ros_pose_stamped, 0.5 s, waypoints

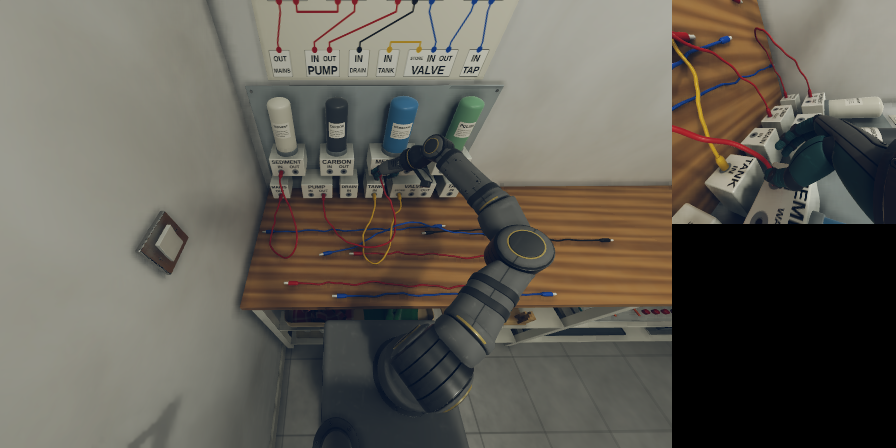R 624 -7 1022, 52 0 -85, 1 100 0, 27, tips 12 20 104, 20 59 105, 5 59 105. Base. Head 0 52. Camera 15 158 1536, 61 0 -79, 0 -100 0
pose: {position: {x: 0.6238, y: -0.0070, z: 1.0222}, orientation: {x: 0.005, y: 0.963, z: 0.000, w: 0.270}}
gripper: {position: 0.0266}
thumb: {thumb_x: 0.0123, thumb_y: 0.0196, thumb_z: 0.1045}
index: {index_x: 0.0196, index_y: 0.0587, index_z: 0.1054}
middle: {middle_x: 0.0050, middle_y: 0.0590, middle_z: 0.1055}
base: {forward: 0.0000, left: 0.0000, turn_left: 0.000}
head: {pan: -0.001, tilt: 0.909}

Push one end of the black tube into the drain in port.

pose: {position: {x: 0.5650, y: -0.0616, z: 1.0277}, orientation: {x: 0.153, y: 0.973, z: 0.014, w: 0.171}}
gripper: {position: 0.0265}
thumb: {thumb_x: 0.0122, thumb_y: 0.0197, thumb_z: 0.1044}
index: {index_x: 0.0196, index_y: 0.0584, index_z: 0.1053}
middle: {middle_x: 0.0049, middle_y: 0.0591, middle_z: 0.1055}
base: {forward: -0.0001, left: 0.0000, turn_left: 0.000}
